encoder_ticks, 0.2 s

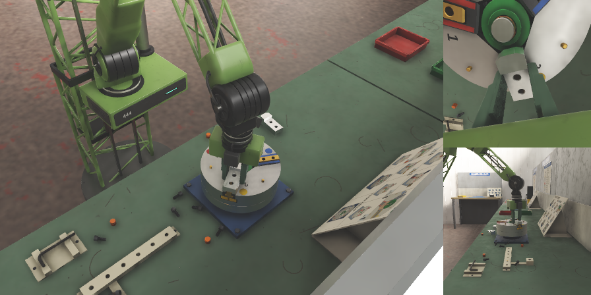R joints 11 27 106 0 47 -128, 774 -136 118, 0 0 -100, 89 46 0, 32. Torso joints 567. Base. Camera 1163 -586 838, -48 50 -72, 70 71 2
2170,2359,3250,2047,2583,588,32,567,0,0,2048

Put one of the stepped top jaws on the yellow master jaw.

2170,2359,3250,2046,2584,589,0,567,0,0,2048
